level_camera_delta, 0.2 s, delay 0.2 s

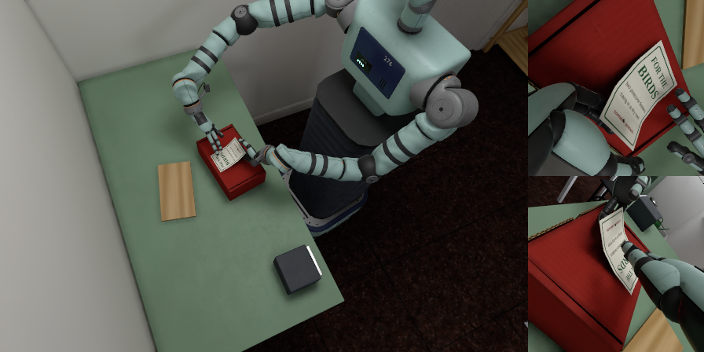R -129 1120 673, 2 100 -2, 54 -3 -84, 25, tips 47 87 62, 22 120 81, 3 129 86. L -9 1085 619, -72 8 69, -2 -100 9, 38, tips 12 -14 104, 18 -65 105, 3 -64 106. Base. Camera 1225, 6 91 42, 100 -7 0

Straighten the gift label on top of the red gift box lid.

R505514490500500500499t500500500i500500500m501499500 L500500500500500500499t500500500i499500501m500500500 B500500500
